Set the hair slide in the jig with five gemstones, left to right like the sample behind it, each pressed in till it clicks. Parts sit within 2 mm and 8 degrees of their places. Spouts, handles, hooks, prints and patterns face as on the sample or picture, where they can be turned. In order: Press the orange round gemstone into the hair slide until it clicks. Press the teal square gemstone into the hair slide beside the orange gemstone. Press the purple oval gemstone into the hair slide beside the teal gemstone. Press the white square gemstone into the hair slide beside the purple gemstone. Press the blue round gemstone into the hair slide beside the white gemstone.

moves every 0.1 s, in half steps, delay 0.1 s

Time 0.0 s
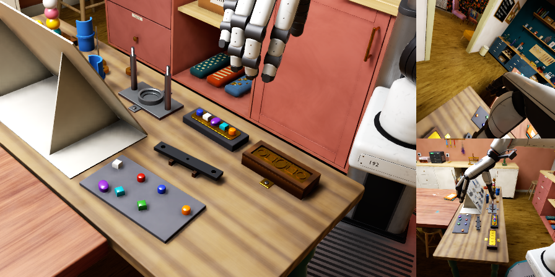C538 R534583418500600499457499410136t521485675i530648677m506649678r482650673l460647646e638533487

hold
Ri499500500m500498500
Ri497500500m500473498r500485502l500497502
Ri494500500m501437479r501441491l502469509
Ri493500499m502422446r502416458l509424494
Rm503443439r503428424l511413455
Rm502476455r501466433l506444432
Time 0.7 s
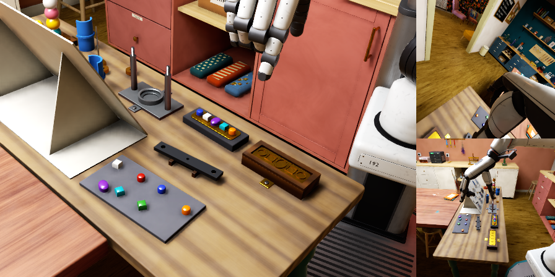C538 R534583418500600499457500410104t521484675i523646677m507574641r484575648l466590651e638533487

Rm501495482r501493463l502483451
R500500500m500498491r501500491l501500480
Ri499501500m500499493r501500497l501501493
R500500500500502500500t500506501i499496500m500500495
R499502502499504497500t500511501i500490500
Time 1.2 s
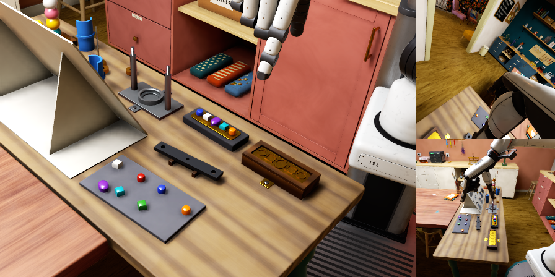C538 R534583418500600499457499410097t521484675i521644678m508561606r486557594l470554587e638533487

R499508502497510497500t500513501i500488500
R497512503498516495500t500513500i500489500
R496516505496520494500t500513500i500488500
R493520506493526490500t500513500i500488500
R495524507491530490500t500513500i500489500
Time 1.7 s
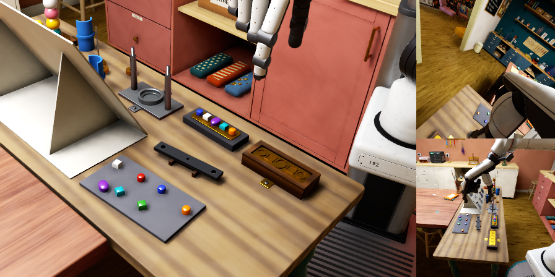C538 R533586419505600496445499417067t522505676i521624678m508562606r486557594l470555585e639533488

R495526507493532490500t500512500i500488496
R495528507492534492500t500510499i500488490
R493528506491534492500t500509494i501488482
R495526507491534492500t500510487i502489483
R495526507490534493500t500509484i502490489
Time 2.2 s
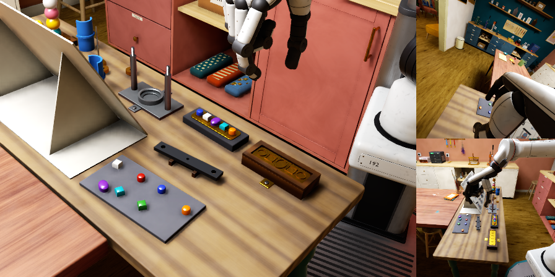C538 R531593420512598485421500438039t522522673i522604664m508562606r486557594l470555585e643533489

R495526507489534495500t500503491i502490496
R493528506487534494500t501505490
R493528506487534494500t502509494i501494500
R495528507488534497500t502511495i500496500
R497528507488534497500t501509498
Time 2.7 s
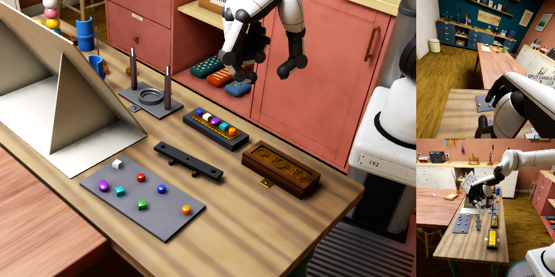C538 R529601421511594469406500466021t523535656i525592657m509562606r486557594l470555585e648534490

R497526507487534499500t501506499
R495526507487534499500t500502499
R496528505487534499500t500501500
R496528505488534501500t500497500
R496528505488534501500t500501499i500496498m500500499r500500499l500501498
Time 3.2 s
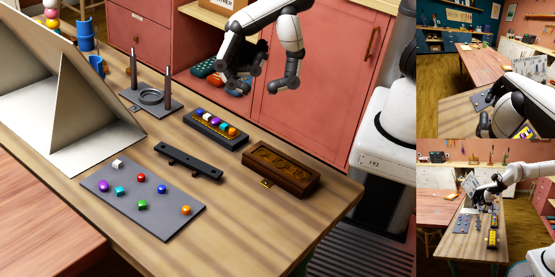C538 R527608422501589455400500498013t524542654i525591657m509562605r486557594l470555585e653536493

R496524505488530501500t500502500i500499499m501500500r500501500l500500499
R497524503490528502500t500503500i500497499m500500499
R497516503493520501500t501504499i501497499m500500497r500501497l501500498
R499508502496510500500t500501500i500501500m500500501r500500501l501500500
R499502502500504500500m500500502
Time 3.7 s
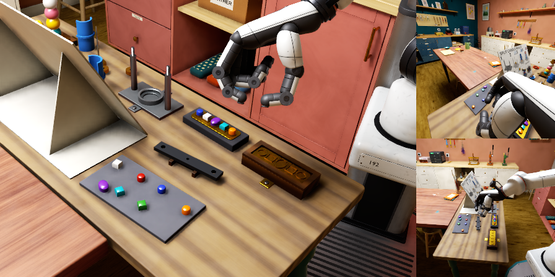C538 R526614422489585448402500522009t524544654i525587656m509562603r486558592l470555583e656537497

Rt500499501i499502501l500500502
R500500500500500500500
R500500500
hold
hold
hold
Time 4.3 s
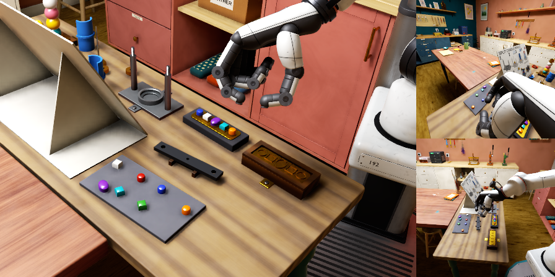C538 R526614422488585448403500523010t524544655i525590657m509562606r486557594l469555585e656537497

R500504500
R500514500e500516500
R500530500e500532500
R500542500e500542500
R500550500e498542499
R500550500e498542499
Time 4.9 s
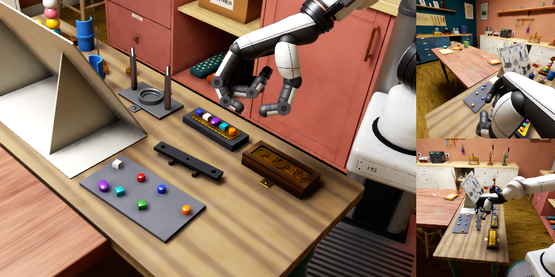C538 R526620422488585448403500522010t524544655i525590657m509562606r486557594l469555585e655542497

R500548500e498542499
R500540500e500540500
R500538500e502540501
R500538500e502542501
R500540500e502544501
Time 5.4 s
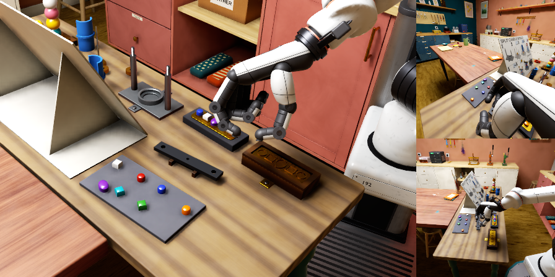C538 R525633422488585448403500522010t524544655i525590657m509562606r486557594l469555585e655554497

R500540500e502544501
R500538500e502544501
R500530500e504544502
R500518500e504530502
R500504500
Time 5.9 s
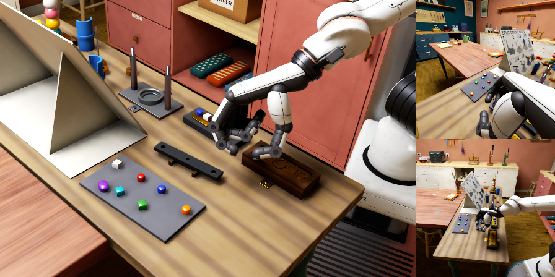C538 R526643422488585448403500523010t524544655i525590657m509562606r486557594l469555585e655566497

hold
hold
hold
hold
R495504496
R489506491497498501500
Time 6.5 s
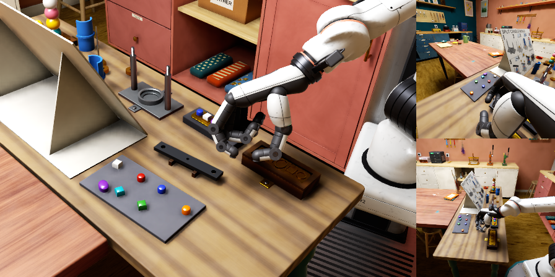C538 R526644422488585448403500523010t524544655i525590657m509562606r486557594l469555585e656567497

R479512484493496501500
R471518481490496502500
R465522476488496501500
R462522472488494501500
R455526469494494504500
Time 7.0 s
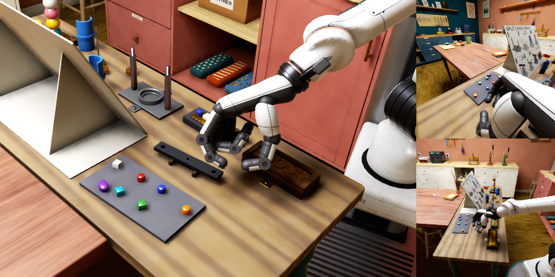C538 R520647417489581443402501519011t524544655i525590657m509562606r486557594l469555585e648565492

R448528464504494502500
R445530461512492499500
R453526464516492498500
R463518471518494499500
R474512480515496500500
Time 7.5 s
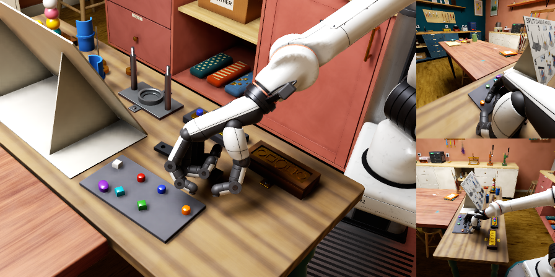C538 R506655408495584446401501512011t524544655i525590657m509562606r486557594l469555585e629563483

R481508487510498502500
R490504493
R495502498
R498500499500500500500
hold
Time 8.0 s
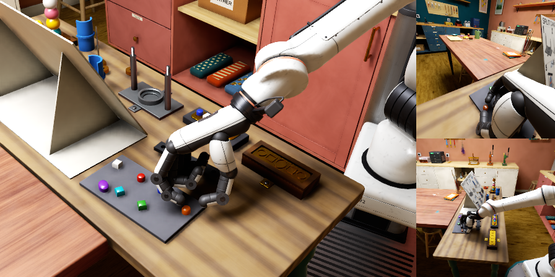C538 R502658404495588453400500509011t524544655i525590657m509562606r486557594l469555585e622563480

hold
hold
hold
R501498503
hold
R502498501
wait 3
R497500501
R492500503
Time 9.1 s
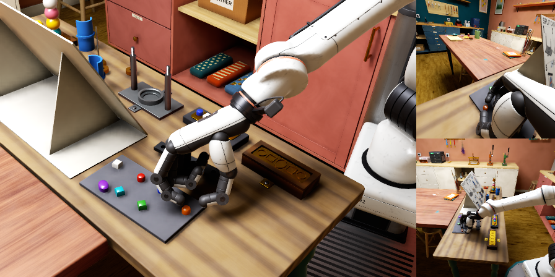C538 R502658405496588453400500509011t524544655i525590657m509562606r486557594l469555585e622563480

R489502504
R490502502
R490504502
R490504502
R496506500
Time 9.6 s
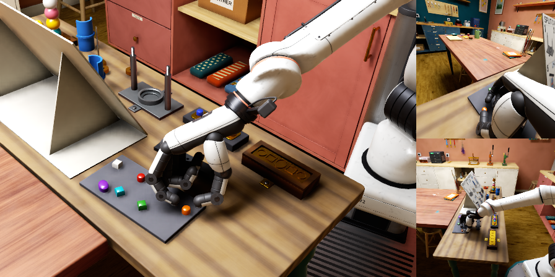C538 R499658405496588454400500509011t524544655i525590657m509562606r486557594l469555585e620564479

R500508500
R502510501
R502510501
R502510501
R502510501
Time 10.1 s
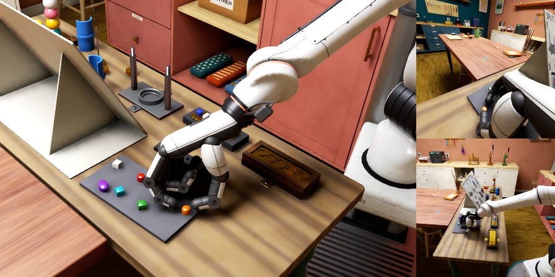C538 R499661405496588453400500509011t524544655i525590657m509562606r486557594l469555585e618564478

R500510500
R500510500
R502498501
hold
hold
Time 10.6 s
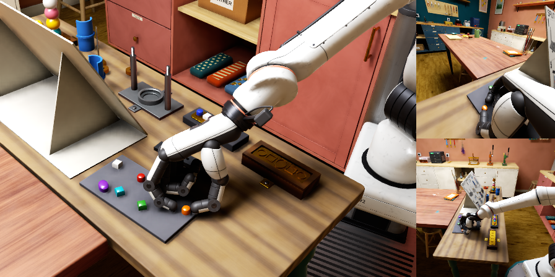C538 R499662405496588453400500509010t525544654i525589656m509562606r486557594l469555585e618564478

hold
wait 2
R500494500
R500490500
hold
hold
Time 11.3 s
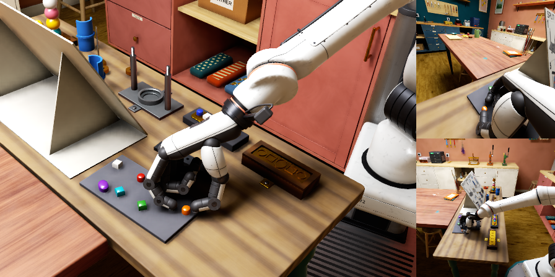C538 R498661405496588453400500509011t525544655i525589657m509562606r486557594l469555585e618564478

hold
Rt500506500i501495500
R500498500
Ri501495500
Ri500495500
Rt499501500i500495500
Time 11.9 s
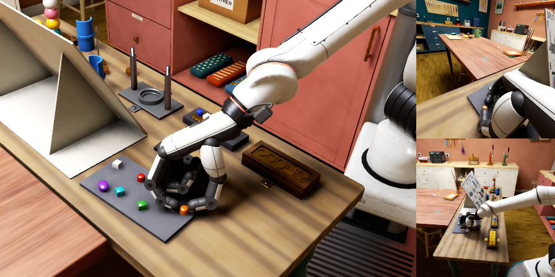C538 R498661405496588453400500509002t525549655i526585657m509562606r486557594l469555585e618564478

Rt499502500i500495500
Rt500503500i501495500
Rt500500499i500499499r500500499
R500500500t501502499i501497498m500500498r500500498l501500498
Rt501504497i501495496m500499495r500500496l501501496
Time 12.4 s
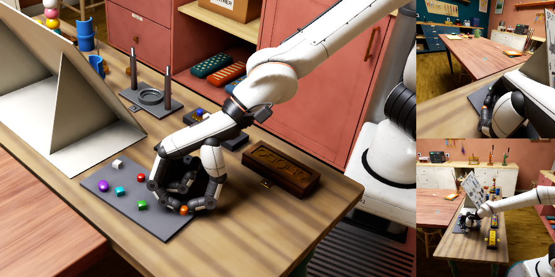C538 R498661405496588453400500509000t524550655i526581657m509561605r486557594l469555585e618564478

Rt501506497r500500496
Ri501494497m500500495r500500496l501501496
Rm500500495r500500496l501501496
Rt500504499i500496499r500500496
R502494501t500503499i500497499m500500496r500501496l500501497
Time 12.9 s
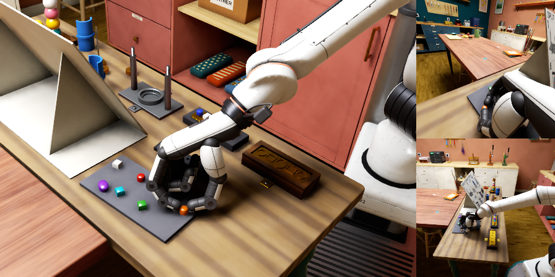C538 R498661405496588453400500509000t525550654i526580657m509561598r486557588l470557579e618564478

R502486501m500501497r500501497l500501497
R505470502497498501500l500501498
R511456505496494500500m500501499r499501499
R519452511493490501500
R526454516489488500500m500501501l500499501
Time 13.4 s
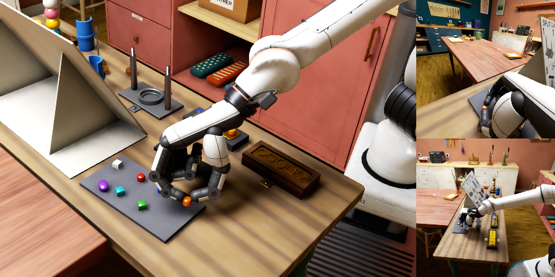C538 R500654405497587451400500506000t524550655i526580657m509562594r486558584l470558575e621563480

R532458516485486500500t501504498i501496498m500501500
R535462515481484498500t501505498m500501499r500501498l500500499
R537468516479482497500i501495498m500501497r500501497l501501498
R539472520477480497500t501506497i501494497m500501496r500501497l501501497
R545474522476478496500r500501497l500501498
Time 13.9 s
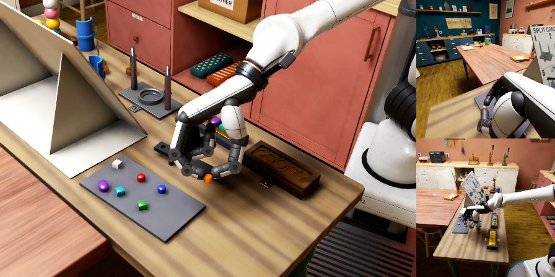C538 R510644409505579439400500492001t525550655i526580657m509564592r486559582l469558574e631563485

R553476523474474495500m500500498r500502498
R560478527476470494500t500507497l500501499
R566480529483468495500m500500499r500501499
R571484531491466496500
R573492532501464498500
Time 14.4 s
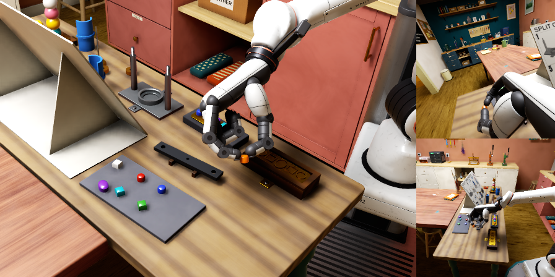C538 R526637415523566428405498468001t524550655i526580657m509564589r486561580l469560572e637563485

R571498531513464501500
R568502530519466506500
R562508527522470510500
R559514526523472512500
R557522525525472513500
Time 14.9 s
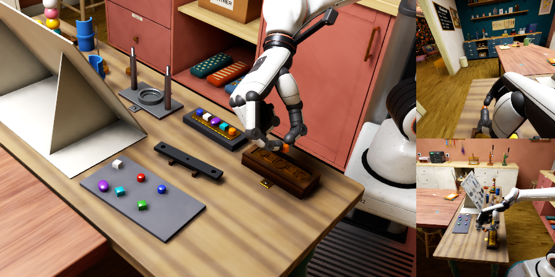C538 R545638424536576446418498443001t524550655i526580657m509564589r486561580l469560572e644564485

R555532524524474515500
R548544521519476513500
R537552514514480508500
R518548504509488504500
R505538498t501505498i501495498
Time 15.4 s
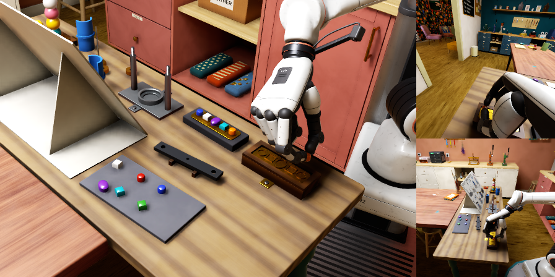C538 R557649430534588467431499428001t524550655i526580657m509564589r486561580l469560572e652565486

R497522497i501496498
R499512497t500503499i500497499m500499502r500500501l501499501
Rm500499503r500499502l501499502
R500500500m500499504r500499503l501499503
Rt501503498r500499503l501499503
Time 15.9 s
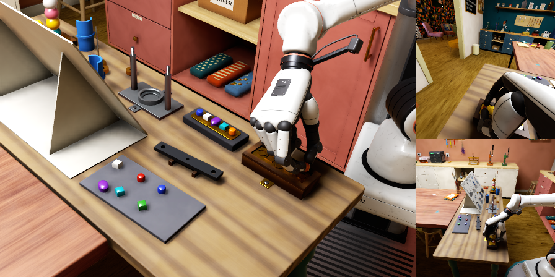C538 R557653430534588468432500427001t524550655i526580657m509563591r486560581l469559574e650565486

Rm500500503
hold
hold
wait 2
R497506497t501504499i501496498r500500501
R494510493t500506498i501494497m500500499r499500499l500500499
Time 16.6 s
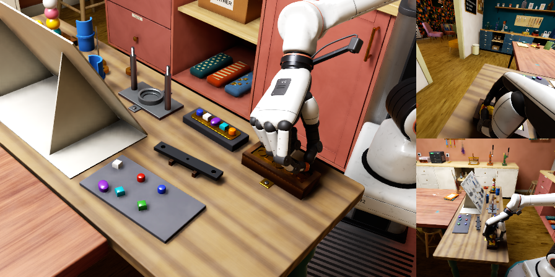C538 R557653430534588468432500427001t525550654i526580657m509563595r486559584l470558576e650565486

R494510493m500501497r499501497l500501498
R495508496t500507497i501493496m500501496l500501497
R496508498m500501496r500501497
R498508499r500501498
R502508501t501508497l500501499
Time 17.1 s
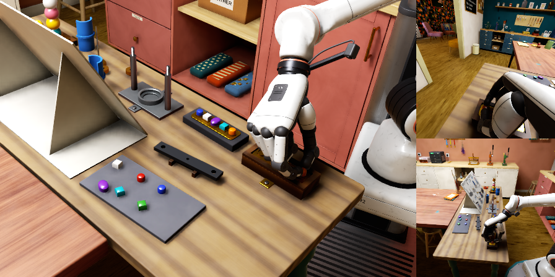C538 R555656428534588468432500427001t524550655i526580657m509564591r485560581l469559573e647564486

R504510502
R501512503
R502514501t501509496i502491496
R502514501t501511496i502490496
Rt501513495i502489495
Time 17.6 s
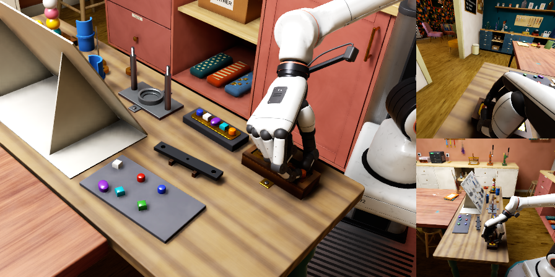C538 R555657428534588468432500427001t525550655i526580656m509564590r486561580l468560573e647564486

Rt501514494i502488494m500500499
Rt501515493i502486493
Rt501517493i503485493
R502516501t501518492i503484492
R504520502
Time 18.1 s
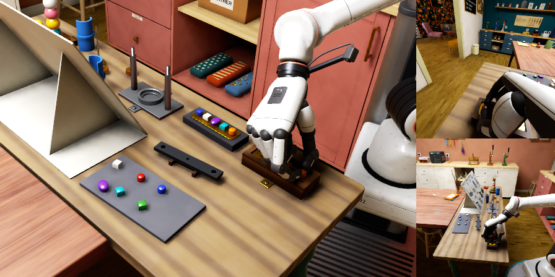C538 R555657428534588468432500427001t525550655i526580656m509564589r486561580l468560573e647564486

R504522500i503483491
R504526502
R504526500
hold
hold
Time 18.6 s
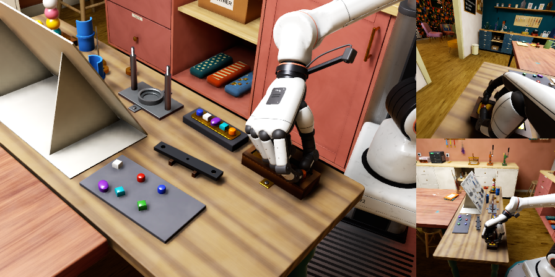C538 R555658429534588467431499427001t528550654i533580656m509564589r486561580l468560573e646564486

R508510497t499509497i496491496
R508500497t501500500i499500500
R506498496t501498500i501500500
R503496497500498500500i503501500
R503488499t502497500i501502500
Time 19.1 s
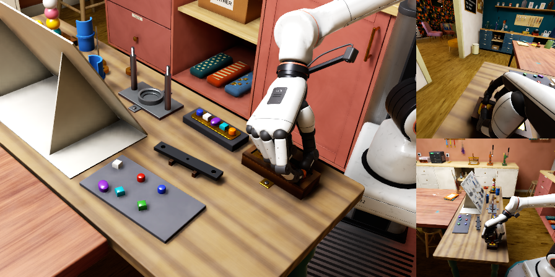C538 R555658429534588468432500427001t526550654i532580657m509564589r486561580l468560573e647564486

R500478500t500496500i500504500m500500501r500500501l500500501
R496462500500504500500t498495501i497508500m500499507r500498506l500500504
R491446500500506500500t497497501i495507500m500497510r500498505l501497507
R481430498498512499500i494505500m500497511r500495506l502495506
R469420495497520497500t498500500m499500508r500497505l502497505
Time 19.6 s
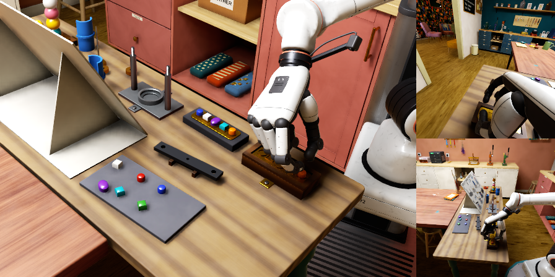C538 R555650428534588467430500428010t526544654i530588657m509562595r486559585l468559576e650565487

R459424493495528496500t499500500i497500500m499501506r500498505l501498504
R453432492495532496500m499501504
R450448494495534498500m500500503r500500503l500500503
R447456492493536497500
R449466491491536496500r500501502
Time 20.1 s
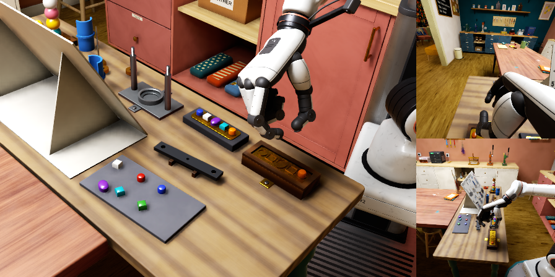C538 R543630426527586456414500449011t525544655i525590657m508562605r486556591l469555583e653565487

R449472491492536499500r500501502
R449478491493538501500
R451480492493538501500
R451486492494538499500
R449490491496538500500
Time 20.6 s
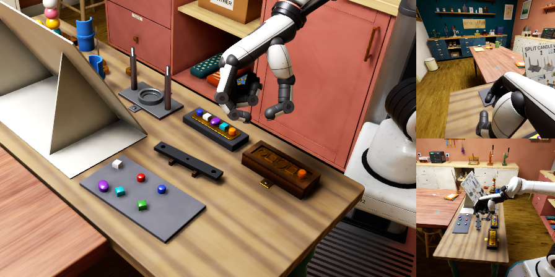C538 R528622423512581443402500480011t525544655i525590657m509562605r486557594l469555584e653565489

R450494489497538501500
R450494489499538502500
R450496489501536503500
R453500488503534503500
R453504488504534502500
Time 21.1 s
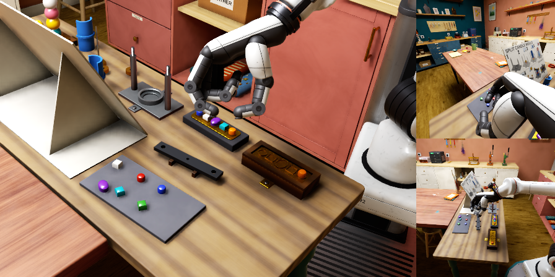C538 R512620420490580441402501518011t525544655i525590657m509562605r486557594l469555584e648564491

R455504487506534501500
R454508486507534499500
R451510487507534499500
R451514487510536498500
R451516487511536496500
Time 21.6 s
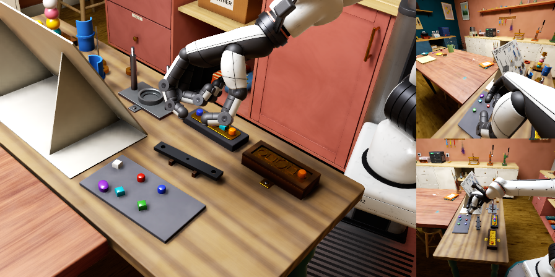C538 R500621418475582449411501545011t525544655i525590657m509562605r486557594l469555584e637563488

R450520485511536496500
R450524485511536494500
R453528484512534492500
R453534484510534491500
R453540484508534491500
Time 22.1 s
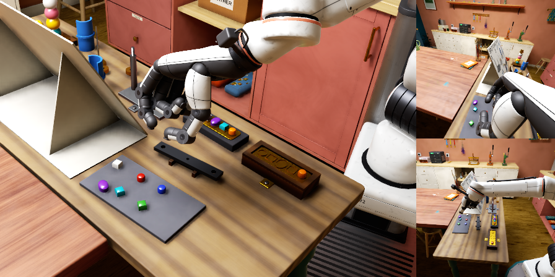C538 R486626415466588467431500572011t525544655i525590657m509562605r486557594l469555584e617564475

R452546481508534491500
R453558482508532491500
R455574483507532490500
R463582490503526493500
R473580501502518496500
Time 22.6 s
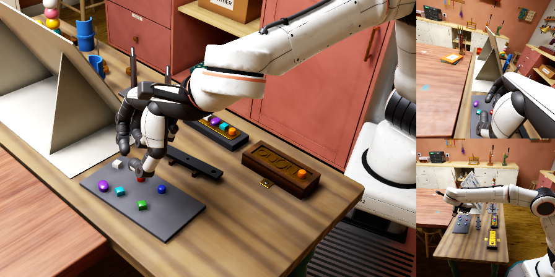C538 R473641411467593484457500590011t525544655i525590657m509562605r486557594l469555584e594576456

R486564511501510498500
R494544513500504500500
R499526513
R500514509
R500504504
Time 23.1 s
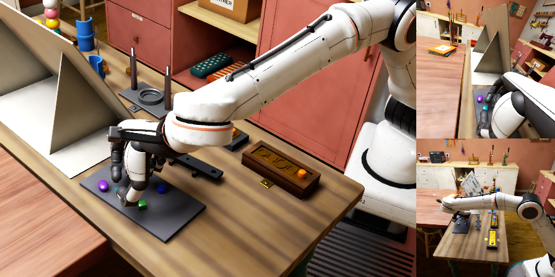C538 R468657413468594488466500594011t525544655i525590657m509562605r486557594l469555584e586582451

hold
R502498501
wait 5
R504496502
hold
hold
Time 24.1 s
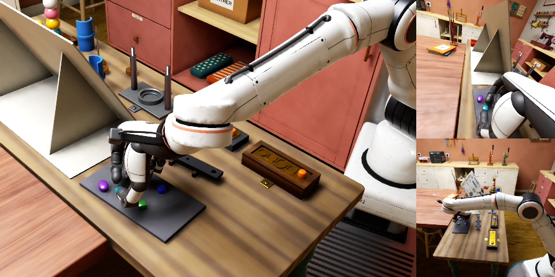C538 R468658413468594488466500594011t525544655i525590657m509562605r486557594l469555584e586582452

hold
R500498504
R500500509
R501502512500498500500
R501502512
R501502512
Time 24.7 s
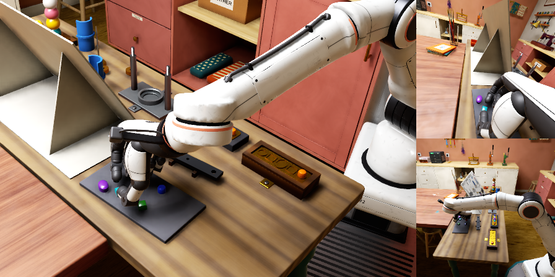C538 R468658415468594488465500594011t525544655i525590657m509562605r486557594l469555584e587582452

R501504507
R500508504
R501510503
R502510501
R502508501
